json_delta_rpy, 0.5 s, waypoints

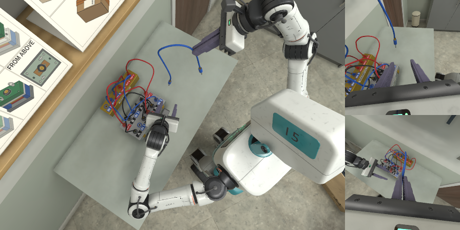R 464 2 531, 41 41 -82, 69 -72 -2, 5. L 445 152 242, 43 -56 -71, -80 -60 0, 56. Base. Camera 249 290 1085, 17 -14 -97, -65 -76 0

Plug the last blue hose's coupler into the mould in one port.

{"right": {"position": {"x": 2.1, "y": -0.8, "z": 21.3}, "rotation": {"roll": 1.1, "pitch": -2.5, "yaw": 7.8}, "grip": 0.00}, "left": {"position": {"x": -5.8, "y": -11.7, "z": -16.5}, "rotation": {"roll": 0.0, "pitch": 0.0, "yaw": -3.0}}}
